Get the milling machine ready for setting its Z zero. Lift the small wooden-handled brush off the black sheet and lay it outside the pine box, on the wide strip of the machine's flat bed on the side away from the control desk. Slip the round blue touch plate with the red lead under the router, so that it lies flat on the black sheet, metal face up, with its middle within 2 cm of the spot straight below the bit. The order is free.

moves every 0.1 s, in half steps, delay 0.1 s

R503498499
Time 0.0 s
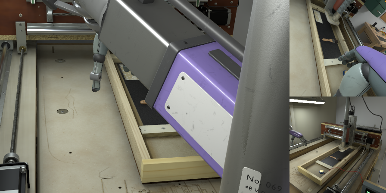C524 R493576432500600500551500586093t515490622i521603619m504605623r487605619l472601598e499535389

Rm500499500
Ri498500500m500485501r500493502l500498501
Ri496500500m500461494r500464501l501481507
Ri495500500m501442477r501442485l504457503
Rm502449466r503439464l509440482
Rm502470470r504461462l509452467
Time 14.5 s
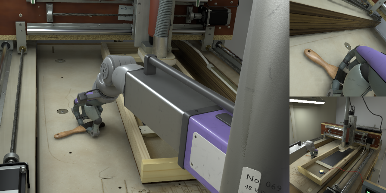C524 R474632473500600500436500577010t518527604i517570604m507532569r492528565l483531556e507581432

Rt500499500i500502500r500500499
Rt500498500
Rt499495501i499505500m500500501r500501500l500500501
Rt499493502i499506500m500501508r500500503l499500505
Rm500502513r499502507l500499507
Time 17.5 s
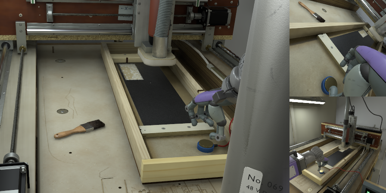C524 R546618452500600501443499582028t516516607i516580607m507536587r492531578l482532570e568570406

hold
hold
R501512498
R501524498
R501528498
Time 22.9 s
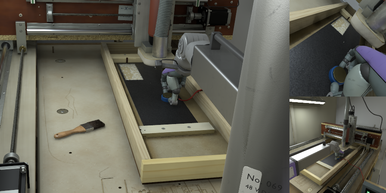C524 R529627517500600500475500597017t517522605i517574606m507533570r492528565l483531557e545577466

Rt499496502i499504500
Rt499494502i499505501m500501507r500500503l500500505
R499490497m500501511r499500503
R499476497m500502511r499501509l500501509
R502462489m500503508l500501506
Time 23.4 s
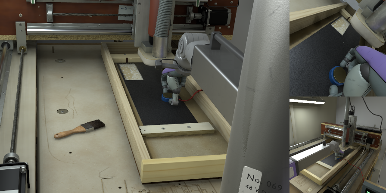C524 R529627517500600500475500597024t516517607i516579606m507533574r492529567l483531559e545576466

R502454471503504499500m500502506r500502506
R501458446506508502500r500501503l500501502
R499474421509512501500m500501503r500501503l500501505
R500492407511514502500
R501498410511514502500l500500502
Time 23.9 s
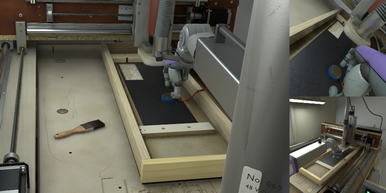C524 R529618510499600503479497598027t516516607i516580606m507536585r492531576l482532567e544570454

R500500426506510502500l500500501
R499500447504508500500l500500501
R502498468
R503498485
R500498496500500500500
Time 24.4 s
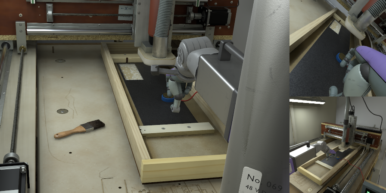C524 R529617491499599510489490599028t516516607i516580606m507536587r492531578l482532570e543572434

hold
hold
hold
Rt508505502i500505502m499501504
Rt534522503i501524505m498516523r499505511l500501504
Rt550542493i503546497m497562536r494536536l494513521
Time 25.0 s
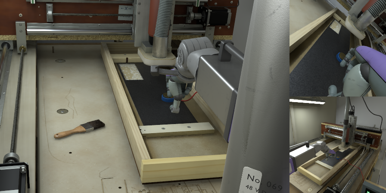C524 R529618490499599510489490599027t521518608i516583607m506537589r492531579l482532570e543572434

Rt544558478i509550487m498599514r492584532l483548531
Rt516563467i509533485m500593488r492597506l478576513
Rt491551470i508516488r497570485l484572491
Rt485530481i504507493r500530482l494542483
Rt487512493m500507493r500510491l499516487
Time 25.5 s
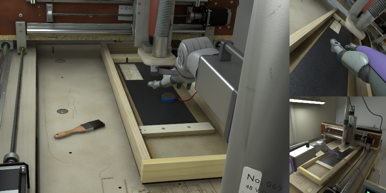C524 R529618490499599510489490599030t566597577i526638595m504646602r483632603l460611591e543572434

Rt493504499r499508492l500506494
R503508499506500502500t496501501l501503497
R502522501512500500500i500501499m500501499r500503496l501502497
R502540504521500501500
R500556507527500503500
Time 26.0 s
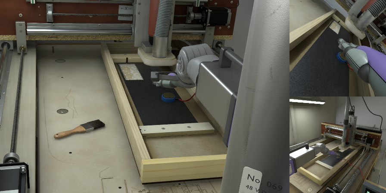C524 R529620491499599514489486598026t555604574i527641592m504650597r482641593l460620582e543575432

R501558506527500503500
R500552504522500502500
R501538503513500501500
R502526501
R499512509
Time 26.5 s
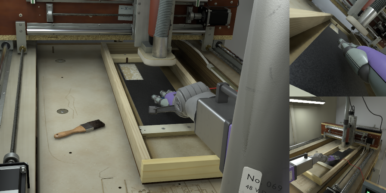C524 R528634493497594533489467594027t555604574i527641591m504650597r483641593l461621581e544592427

R495504523m500498502
R490500541m500498502
R487500553m500498502
R486500562
R486498562
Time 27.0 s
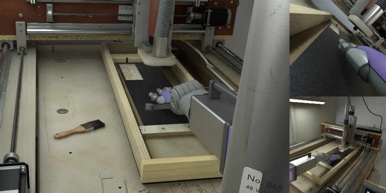C524 R526635503497594533489466594027t555604574i527641591m504651595r483641593l461621581e542594435

R485498564
R483498563m501497503
R483498563
R485498564
R485500560m501499502
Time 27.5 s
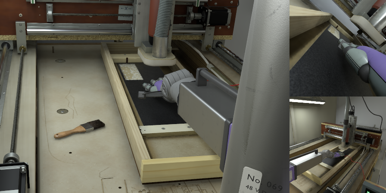C524 R522635518497594533489467594027t555604574i527641591m504651595r483641593l461621581e537594451

R486500555
R489500543m500498503
R494498532m500496505
R497498515m500495506
hold
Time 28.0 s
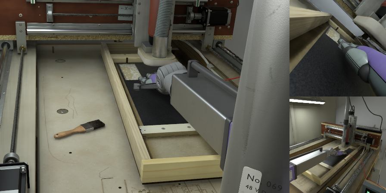C524 R519635531497594533489466594027t555604574i527641591m505651595r483641593l461621581e534594464

R500500500
Rm500496505
R501500498
Rm500496505
R501496498
R501484498
R501478498m500497503
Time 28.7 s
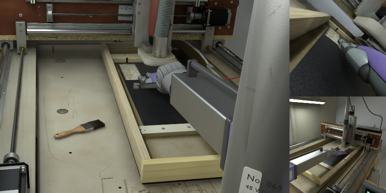C524 R518634532497594534489466593027t555604574i527641591m504650597r483641593l461621581e534594465

R502480497m501497503
R504486491m500502498
R506488476m500503496
R510486454
R517480430
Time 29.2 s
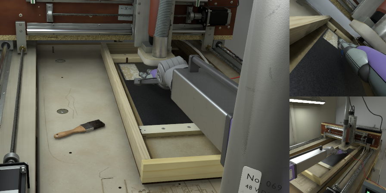C524 R519631530497594533490467594026t555604574i527641591m505648599r483641593l461621581e534591463

R522474414m500501498
R524470404m500500499
R525462402496500500500
R523448405493500500500
R521440416490500501500
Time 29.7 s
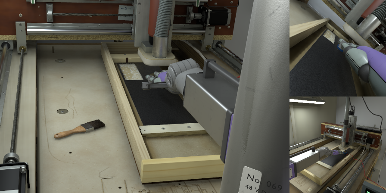C524 R524626511497594533490467594027t555604574i527641591m505650597r483641593l461621581e540585442

R520438425488500500500
R516442439489500498500
R511456457492500497500
R506472473494500498500
R504486486
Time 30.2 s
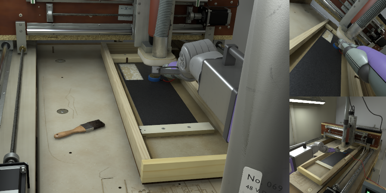C524 R529611491498597526489474596027t555604574i527641591m505650597r483641593l461621581e544571428

hold
hold
hold
Rt502499501i500499501
Rt516486508i498493508m500496505r500499501
Rt522459526i496482518m500485514r501492509l501498503
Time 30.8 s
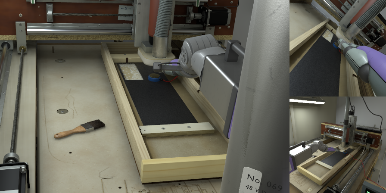C524 R529609489498597524489476596027t557603575i527640592m505649597r483641593l461621581e544569427

Rt506431541i495474522m499468523r503483517l504492509
Rt467414542i496474518m499466520r504473521l508486514
Rt445424525r504473518l509484514
Rt449452507i499488505m500484504l507489509
Rt471476498r501490504l504494504
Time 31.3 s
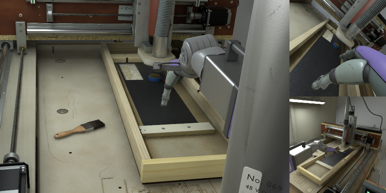C524 R529609489498597524489476596083t545514625i521610616m504614621r486615615l468608594e544569427

Rt488490497m500495501
Rt496496498l501499501
Rt497499498
Rt499499499
hold
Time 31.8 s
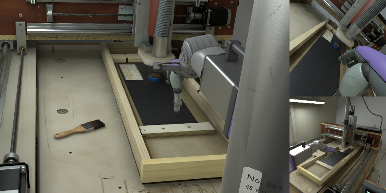C524 R529609489498597524489476596093t514491622i521604619m504605623r488605619l472602598e544569427

hold
hold
hold
hold
hold
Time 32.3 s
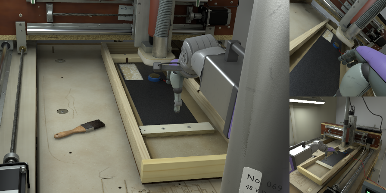C524 R529609489498597524489476596093t514490622i521604619m504605623r488605619l472601598e544569427

hold
hold
hold
hold
hold
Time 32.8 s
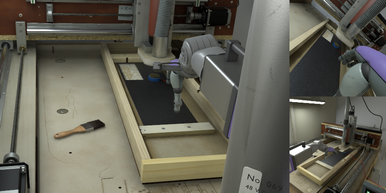C524 R529609489498597524489476596093t514490622i521604619m504605623r488605619l472601598e544569427

done
